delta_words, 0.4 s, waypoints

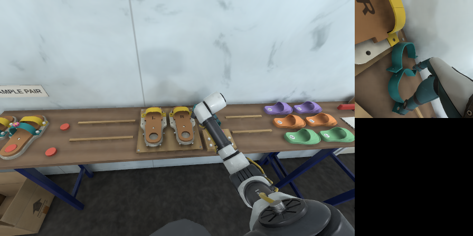R 218 548 593, 47 87 15, -30 0 95, 96, tips 15 -11 123, 23 100 126, 6 104 126, -10 40 66, -22 39 60. Base. Head -30 40. Camera 583, 3 71 71, 100 -5 0

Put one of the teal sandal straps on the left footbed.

R right 1 down 22t500500501i500504498m500500500r500500499l500500499 B500500500 E501500
